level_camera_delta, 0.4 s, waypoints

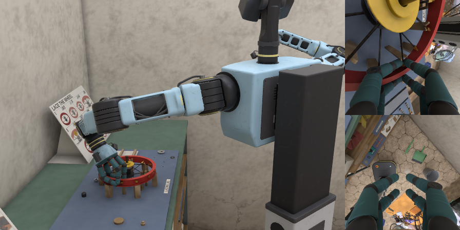R 401 350 1558, 0 100 0, 80 0 59, 13, tips 19 -14 131, 19 15 131, -19 15 131, -19 -14 131. L -201 598 1155, 50 81 -32, 77 -58 -26, 0, tips 19 9 130, 19 -7 130, -19 -7 129, -19 6 129. Base. Camera 683, -1 30 95, 100 2 0

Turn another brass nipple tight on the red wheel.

R500500500500500500500t500501500i500500500m500499500 L507497499503481562501t500494498i500509496m500508496r500493497 B500500500
